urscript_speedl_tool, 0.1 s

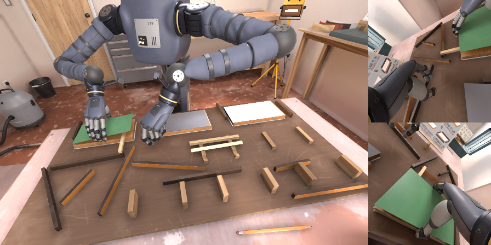R -351 439 528, -4 100 -2, 15 -1 -99, 96, tips 15 -20 118, 21 114 119, 4 114 120, -12 113 118, -28 107 100. L -121 397 418, 0 100 1, 78 -1 63, 24, tips 15 -27 124, 24 -67 126, 6 -67 126, -10 -40 66, -22 -39 59. Base. Camera 482, -4 63 78, 100 6 0

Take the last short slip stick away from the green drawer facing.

speedl(in_tool([0.000, 0.000, 0.000, 0.00, 0.00, 0.00]), a=5) # right
rq_move(0) # right
set_thumb([0.000, 0.000, 0.000]) # right
set_index([0.000, 0.000, 0.000]) # right
set_middle([0.000, 0.000, 0.000]) # right
set_ring([0.000, 0.000, 0.000]) # right
set_little([0.000, 0.000, 0.000]) # right
speedl(in_tool([0.103, -0.166, 0.015, 0.01, -0.02, 0.74]), a=5) # left
rq_move(192) # left
set_thumb([0.000, 0.000, 0.000]) # left
set_index([0.000, 0.000, 0.000]) # left
set_middle([0.000, 0.000, 0.000]) # left
set_ring([0.000, 0.000, 0.000]) # left
set_little([0.000, 0.000, 0.000]) # left
set_base([0.000, 0.000, 0.00])
